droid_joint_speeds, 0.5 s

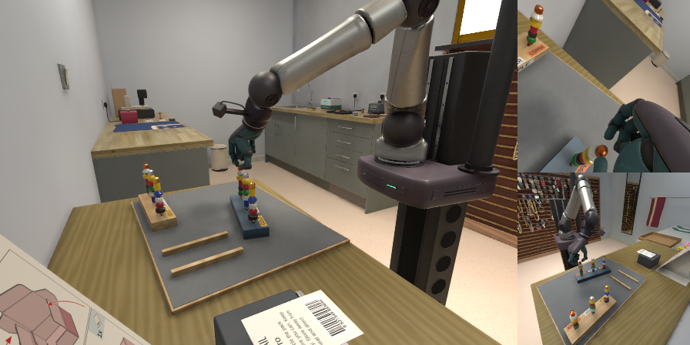R joints -42 35 -47 97 -14 51 87, 548 -44 120, 0 1 -100, 23 -97 -1, 12, tips 18 28 106, 17 67 108, 6 43 74, -10 41 64, -21 39 58. Torso joints 658. Base. Camera 703 667 334, -27 -92 -30, -96 29 -2

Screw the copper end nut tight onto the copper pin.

[0.80, -0.45, 0.75, 0.35, 0.02, -0.89, -1.57, 0.87, 0.000, 0.000, 0.000, 0.000, 0.000, 0.000, 0.000, 0.000, 0.000, 0.000, -0.002, 0.005, -0.001, 0.000, 0.002, 0.000, 0.000, 0.000, 0.000]
